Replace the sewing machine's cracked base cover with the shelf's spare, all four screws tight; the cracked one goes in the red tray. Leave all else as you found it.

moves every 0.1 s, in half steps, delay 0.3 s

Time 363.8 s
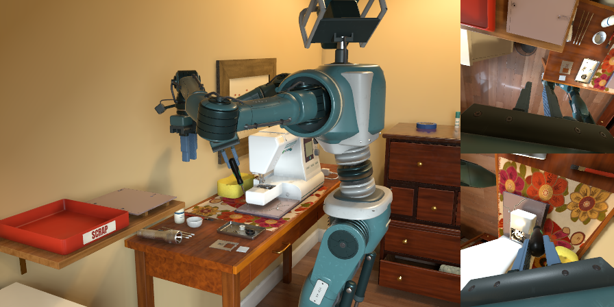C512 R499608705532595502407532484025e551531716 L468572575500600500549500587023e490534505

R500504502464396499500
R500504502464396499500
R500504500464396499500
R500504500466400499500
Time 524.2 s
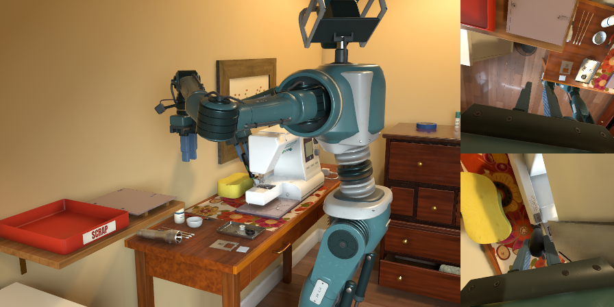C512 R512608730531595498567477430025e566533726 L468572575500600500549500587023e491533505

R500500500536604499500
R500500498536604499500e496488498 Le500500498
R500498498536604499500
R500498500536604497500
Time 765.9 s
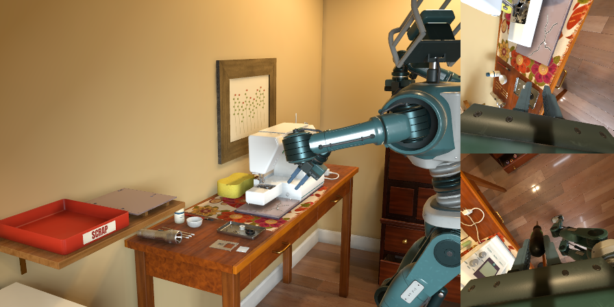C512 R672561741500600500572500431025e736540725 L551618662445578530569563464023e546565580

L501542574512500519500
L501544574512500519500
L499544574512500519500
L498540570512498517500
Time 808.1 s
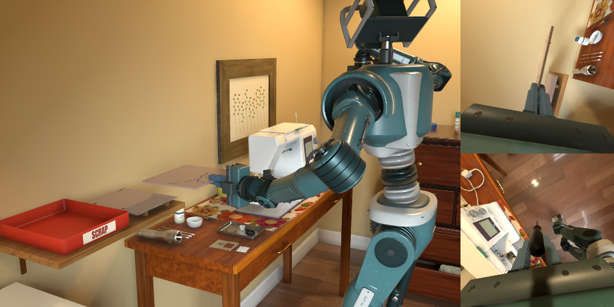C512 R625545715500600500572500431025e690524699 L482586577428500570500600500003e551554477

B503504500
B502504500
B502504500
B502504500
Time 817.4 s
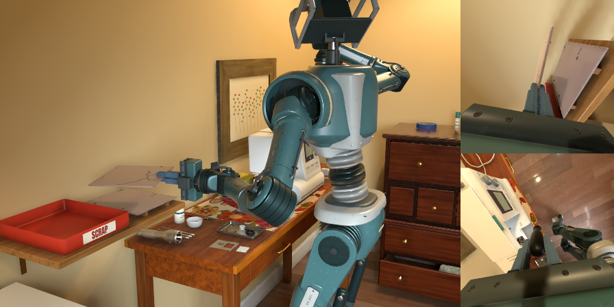C512 R587545716500600500572500431025e652524700 L444584578405500532500600500003e520581491

L473496492500462500500e497558581
L467498489500462500500e489548581
L458502484500464500500e483536576
L450506480500464500500e476528570
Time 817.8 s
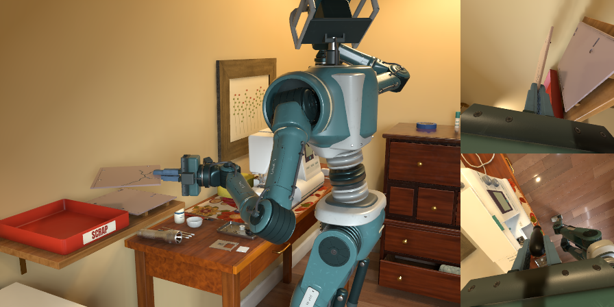C512 R587545716500600500572500431025e652524700 L440583577400500504500600500003e520596507

L441506473500464502500e470518569
L435508470500464502500e464510566
L433508468500462500500e458504566
L433510468500462500500e454498566
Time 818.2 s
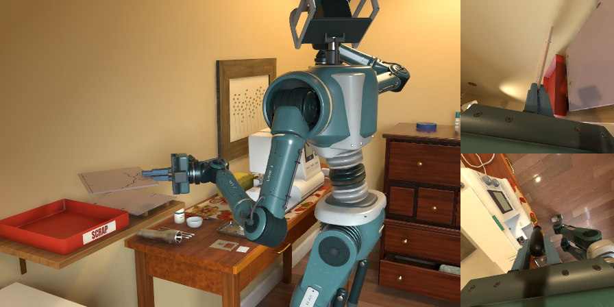C512 R587545716500600500572500431025e652524700 L430583574403500476500600500003e515602523

L431510468500464500500
L429510468500466500500
L433508468500466500500
L441506471500470500500
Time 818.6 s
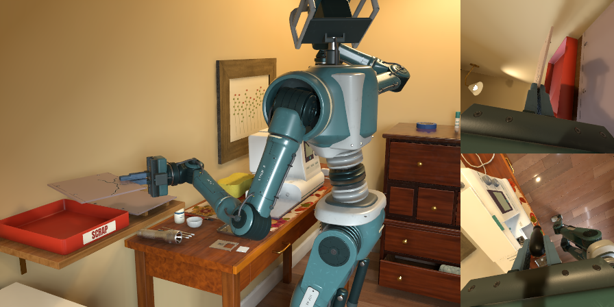C512 R587545716500600500572500431025e652524700 L415586566414500449499600500003e505602538

L460504480500482500500
L479502490500492500500
L493502495500496500500
L498500498
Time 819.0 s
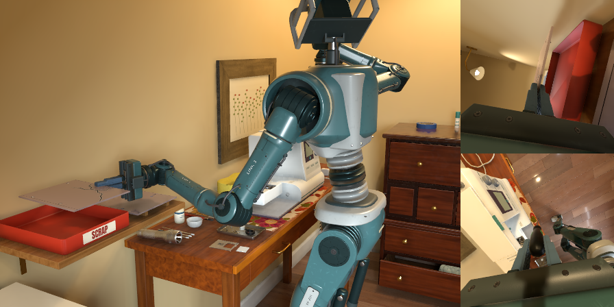C512 R587545716500600500572500431025e652524700 L402587560429500430500600500003e495597549

hold
hold
L500498498498500500500
hold
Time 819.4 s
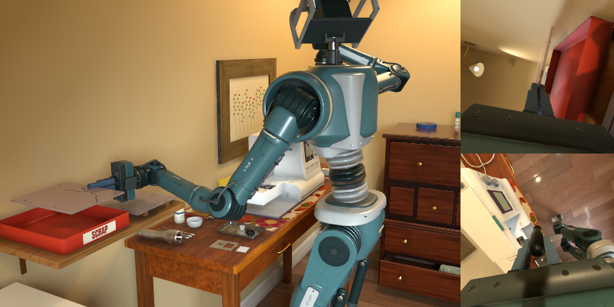C512 R587545716500600500572500431025e652524700 L400588559431500428500600501003e494597550

hold
L497496494511500493500
L493492487525502486500
L490488483531502483500
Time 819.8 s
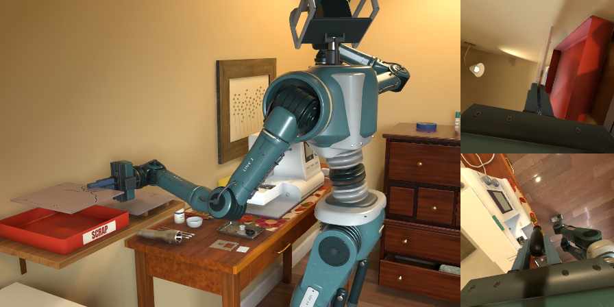C512 R587545716500600500572500431025e652524700 L400587559431500428500600500003e494596549

L488490481531502483500
L488490481531502485500
L488492481529500485500
L493504485521500488500
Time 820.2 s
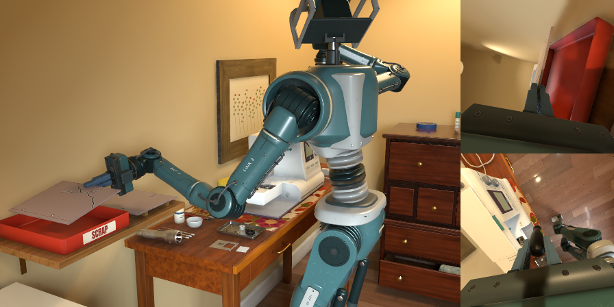C512 R587545716500600500572500431025e652524700 L398586555431524431513597521003e493596550

L495516490511500493500
L497524494
L500528498500500500500
L500524500
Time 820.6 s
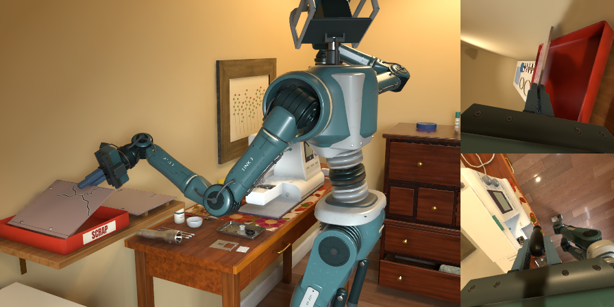C512 R587545716500600500572500431025e652524700 L396587552434541437521590537003e491594551

L500514500500500500511
L500502498
L498494496502500498522
L495492494510500495500
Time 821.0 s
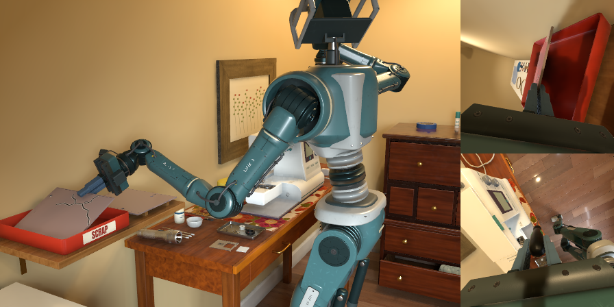C512 R587545716500600500572500431025e652524700 L396592552434542437521590537006e493595551

L497494494519500490517
L497498494525502486500
L498502496529500483508
L500508500529500483500
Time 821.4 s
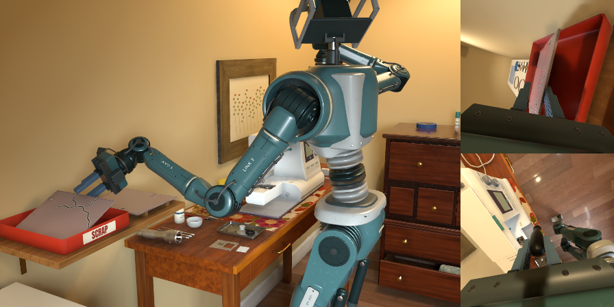C512 R587545716500600500572500431025e652524700 L395591551436549441525586544037e491594552

L502514504531500483500
L507520505531500483500
L509524509528500481500
L507528509527500484500
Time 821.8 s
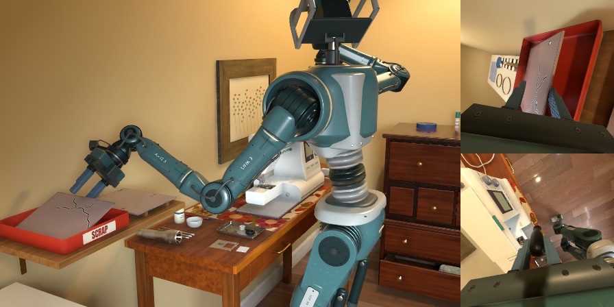C512 R587545716500600500572500431025e652524700 L395592550443568454535571561045e488592554

L505530508525500486500
L505530506521500488500
L507526507517500490500
L507524505511500493500
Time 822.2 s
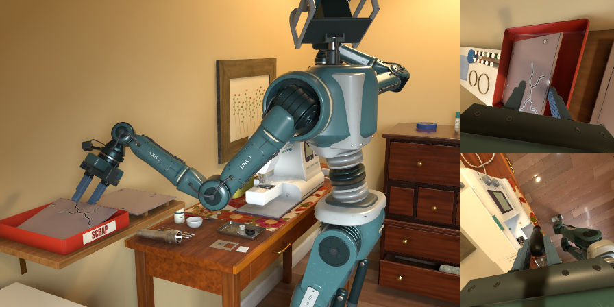C512 R587545716500600500572500431025e652524700 L397598552453583470543552574045e487590557

L504522504508500495500
L502520504506500495500
L502518502506500497500
L502510502
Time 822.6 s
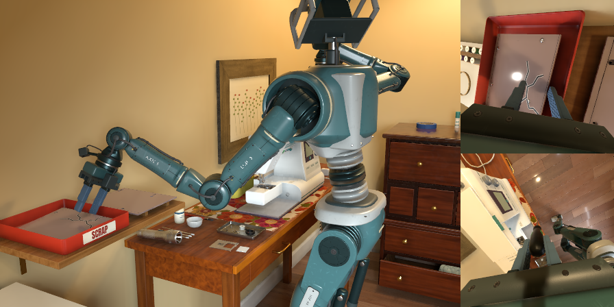C512 R587545716500600500572500431025e652524700 L398603554457588478545542579045e487590558

L502506504
L503502506
L503500506
L502500504
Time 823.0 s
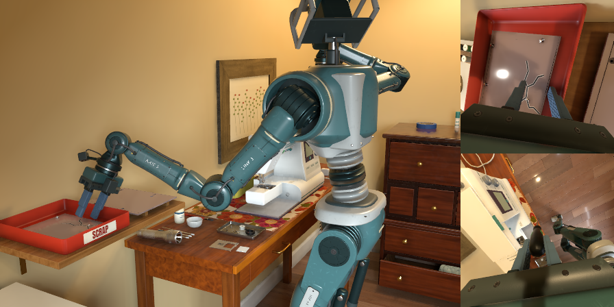C512 R587545716500600500572500431025e652524700 L398606554459589480546539580045e488591558

L502498502
L502494502
L500488502
L498480500
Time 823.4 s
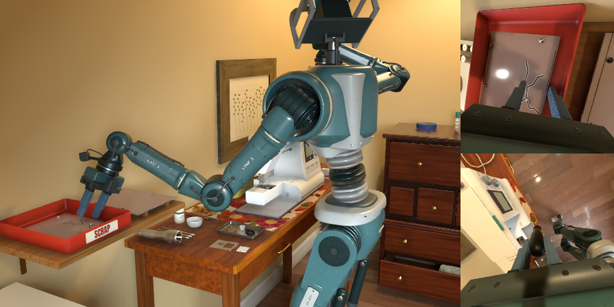C512 R587545716500600500572500431025e652524700 L399606555459589480546539580045e488591558

L500476498
L500484498
hold
hold
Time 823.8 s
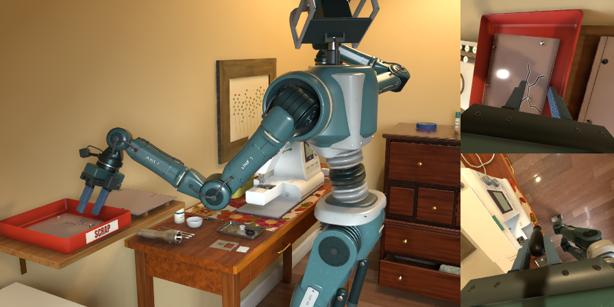C512 R587545716500600500572500431025e652524700 L399602555458589480546539580045e487590558

hold
L481496488
L462492475
L461502463
L468514459
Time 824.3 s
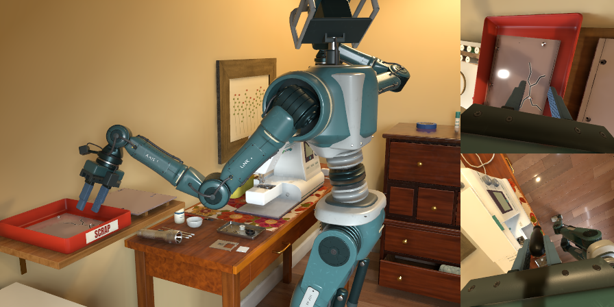C512 R587545716500600500572500431025e652524700 L398601555459589480546539580045e486589558

L481518470
L490514483500500500500
L497510494
hold
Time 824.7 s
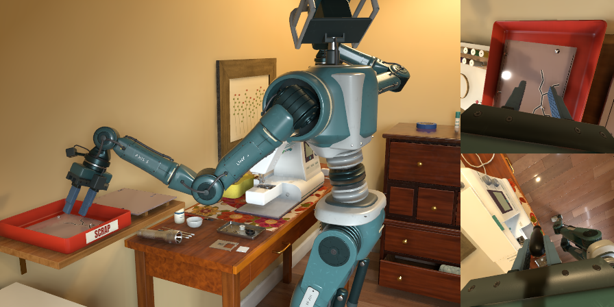C512 R587545716500600500572500431025e652524700 L390603547459589480546539580045e481585554

hold
hold
hold
hold
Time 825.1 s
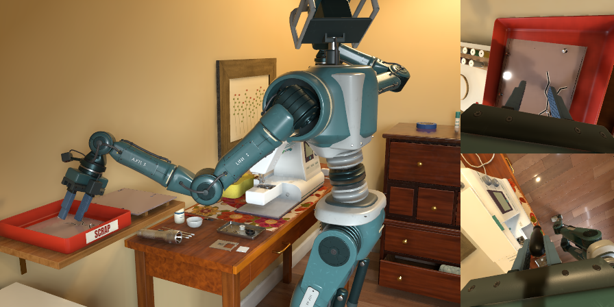C512 R587545716500600500572500431025e652524700 L390604546459589480546539580045e482585554

hold
hold
L500502502
L500504502
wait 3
L500502500
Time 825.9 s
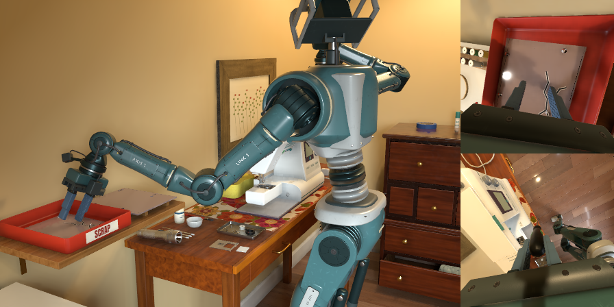C512 R587545716500600500572500431025e652524700 L390605546459589480546539580045e482585554

L500504500
hold
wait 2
L500502500
L500504500
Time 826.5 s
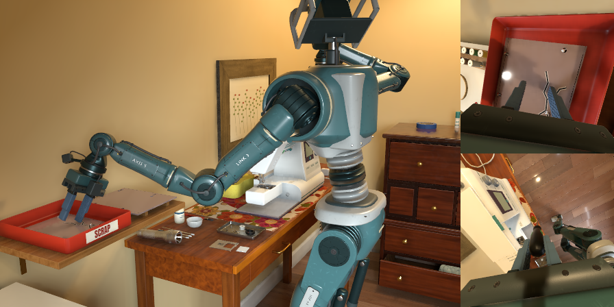C512 R587545716500600500572500431025e652524700 L390605546459589480546539580045e482586554

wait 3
L502502500
L504502504
L505502510
L507502511
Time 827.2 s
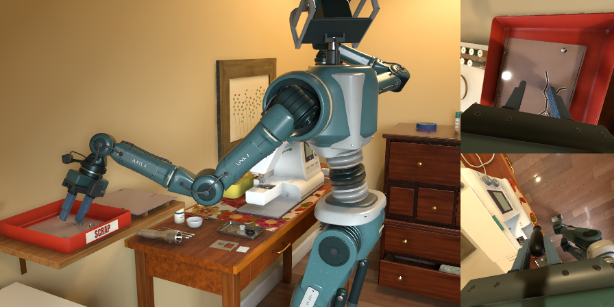C512 R587545716500600500572500431025e652524700 L390605546459589480546539580045e482586554

L507502511
L507502511
L505502512
L505502512
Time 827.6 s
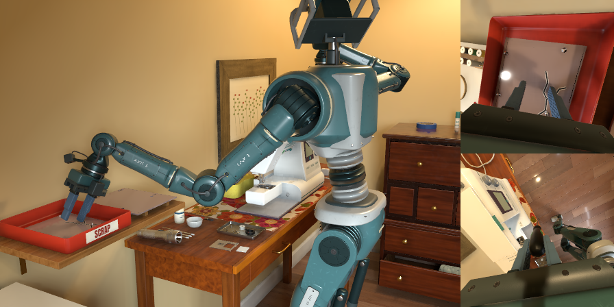C512 R588545716500600500572500431025e652524700 L391605547459589480546539580045e483586554

L505500510
L505494506
L502484502
L500456500
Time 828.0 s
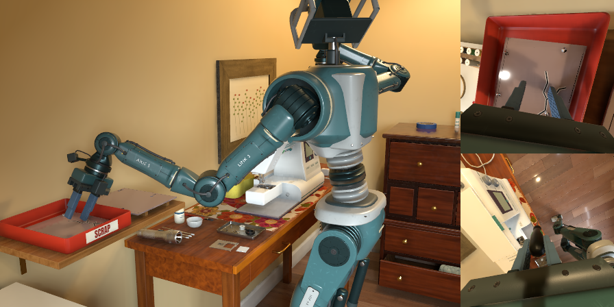C512 R588545716500600500572500431025e652524700 L393605550459589480546539580045e484587556

L498436500
L500454500
hold
hold
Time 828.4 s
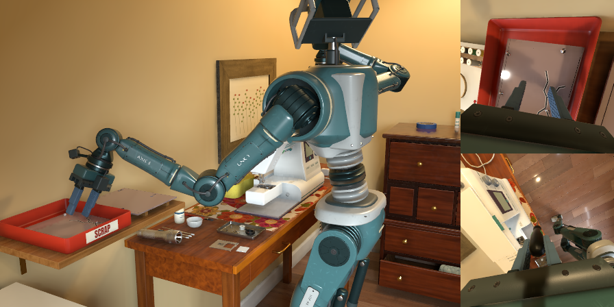C512 R587545716500600500572500431025e652524700 L393599551459589480546539580045e481585556

hold
hold
L517498529508496497495
L533496559516492495490
L541496577520490494500
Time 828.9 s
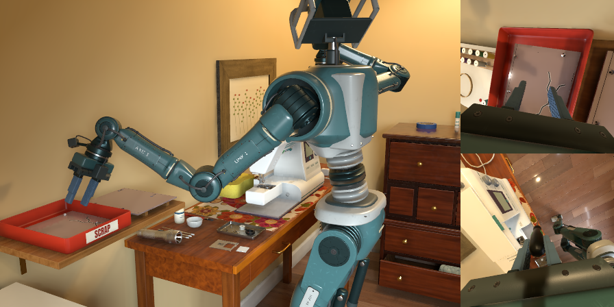C512 R587545716500600500572500431025e652524700 L393595551459589480546539580045e481584556

L543498578520490494495
L545500578519490492500
L545502576519490492494
L543500576519490492500
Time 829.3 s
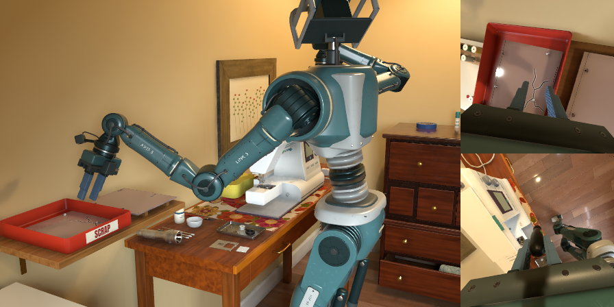C512 R587545716500600500572500431025e652524700 L400595564463592488542528586031e484585565

L543502576519490492495
L543502574520490494500
L540506569520490494500
L529518550514492495500
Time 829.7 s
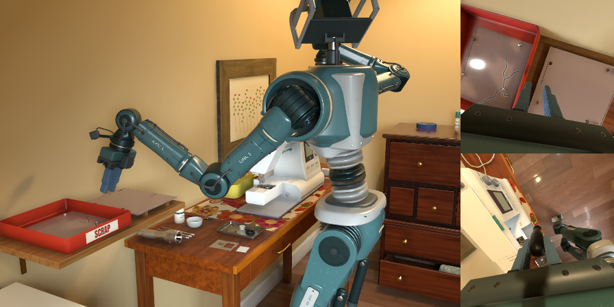C512 R587545716500600500572500431025e652524700 L410595580468595499537513592020e489586575

L517530529508496495500
L507538513
L502536504
L500526500
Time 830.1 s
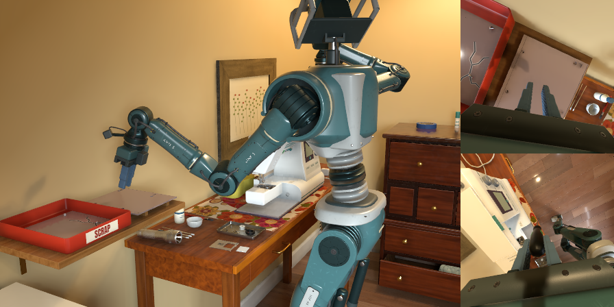C512 R588545716500600500572500431025e652524700 L417597593471595508531501595019e495588582

L500514500
L500506500
hold
hold
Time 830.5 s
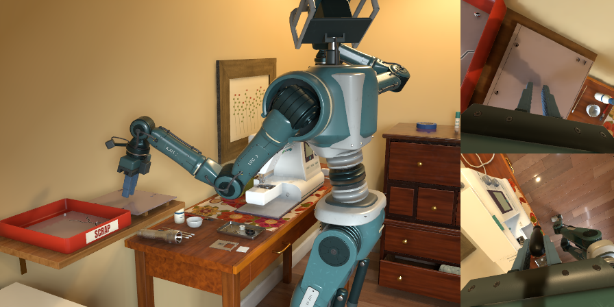C512 R587545716500600500572500431025e652524700 L418604594472596509530500595019e497590581

L500502500
hold
L500502500
hold
hold
